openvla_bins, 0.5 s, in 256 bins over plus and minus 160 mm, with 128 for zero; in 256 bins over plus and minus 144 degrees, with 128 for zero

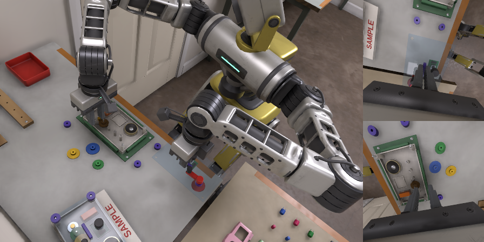R -239 -10 797, -19 60 78, -63 53 -57, 24. L 11 101 721, -18 59 78, 63 -54 55, 6. Base. Camera 737, 18 -59 -78

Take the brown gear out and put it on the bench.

137 119 140 128 128 128 55 128 128 128 128 128 128 0 128 128 128
